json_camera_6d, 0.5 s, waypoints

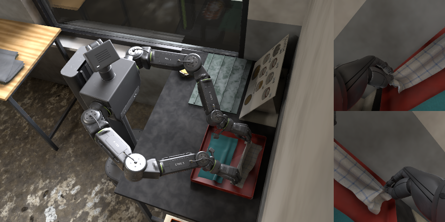R 322 308 1399, 54 61 59, 76 -5 -64, 0, tips 11 40 102, 19 44 106, 1 45 105, -10 39 103, -24 40 92. L 395 146 1500, 54 61 59, -77 5 64, 0, tips 14 -43 101, 21 -50 105, 3 -40 106, -11 -38 102, -23 -40 92. Base. Camera 1422, -14 -56 -81
{"right": {"position": [0.322, 0.308, 1.399], "rotation": [0.358, -0.794, 0.492, 0.763, -0.055, -0.644], "gripper": 0.000, "thumb": [0.011, 0.040, 0.102], "index": [0.019, 0.044, 0.106], "middle": [0.001, 0.045, 0.105], "ring": [-0.010, 0.039, 0.103], "little": [-0.024, 0.040, 0.092]}, "left": {"position": [0.395, 0.146, 1.500], "rotation": [-0.357, 0.794, -0.492, -0.765, 0.053, 0.642], "gripper": 0.000, "thumb": [0.014, -0.043, 0.101], "index": [0.021, -0.050, 0.105], "middle": [0.003, -0.040, 0.106], "ring": [-0.011, -0.038, 0.102], "little": [-0.023, -0.040, 0.092]}, "base": [0.000, 0.000, 0.000]}

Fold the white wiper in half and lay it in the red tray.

{"right": {"position": [0.299, 0.323, 1.437], "rotation": [0.358, -0.794, 0.492, 0.805, -0.005, -0.594], "gripper": 0.000, "thumb": [0.019, 0.072, 0.079], "index": [0.015, 0.019, 0.092], "middle": [0.005, 0.032, 0.098], "ring": [-0.010, 0.039, 0.103], "little": [-0.023, 0.040, 0.092]}, "left": {"position": [0.372, 0.158, 1.539], "rotation": [-0.357, 0.798, -0.486, -0.802, 0.006, 0.597], "gripper": 0.000, "thumb": [0.019, -0.071, 0.080], "index": [0.016, -0.028, 0.094], "middle": [0.005, -0.026, 0.097], "ring": [-0.011, -0.038, 0.102], "little": [-0.023, -0.041, 0.092]}, "base": [0.000, 0.000, 0.000]}
